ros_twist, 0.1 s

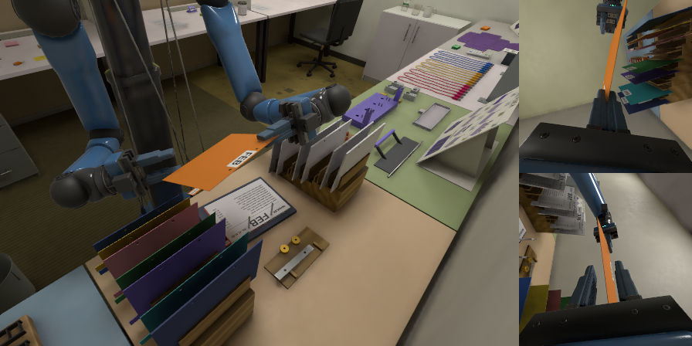R 427 -171 254, 51 83 23, -33 -6 94, 32. L 553 -14 312, -8 -99 -10, 40 6 -91, 5. Base. Camera 869 -364 656, -50 53 -68, 70 72 5

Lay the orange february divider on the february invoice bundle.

right_twist: {linear: {x: 0.000, y: 0.000, z: 0.000}, angular: {x: 0.00, y: 0.00, z: 0.00}}
right_gripper: {position: 0.032}
left_twist: {linear: {x: 0.005, y: 0.000, z: -0.015}, angular: {x: 0.01, y: 0.19, z: -0.01}}
left_gripper: {position: 0.000}
cmd_vel: {linear: {x: 0.000, y: 0.000}, angular: {z: 0.00}}
